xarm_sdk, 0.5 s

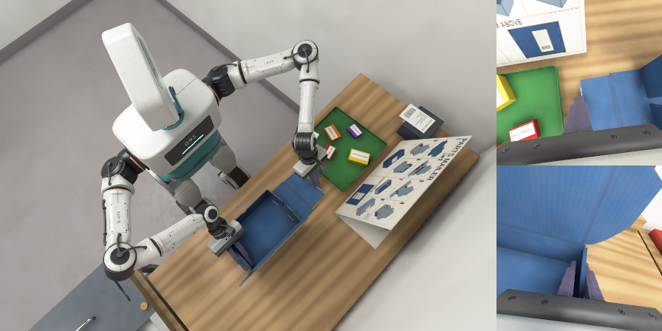R 540 -160 31, 75 -11 -65, -2 -99 15, 17. L 520 255 19, 35 -2 -94, -4 -100 0, 0. Base. Camera 655 -132 1212, -30 20 -93, 72 69 -8
right.set_servo_cartesian([540.5, -160.2, 31.0, 167.3, -48.2, 8.3])
right.set_gripper_position(114)
left.set_servo_cartesian([519.8, 255.3, 18.7, 179.8, -20.3, -2.1])
left.set_gripper_position(0)
base.move(0.0, 0.0, 0.0)

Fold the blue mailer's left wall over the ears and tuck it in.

right.set_servo_cartesian([541.2, -161.4, 24.9, 165.8, -50.2, 9.3])
right.set_gripper_position(103)
left.set_servo_cartesian([519.8, 245.6, 48.7, 169.5, -19.8, 1.5])
left.set_gripper_position(3)
base.move(0.0, 0.1, 0.0)
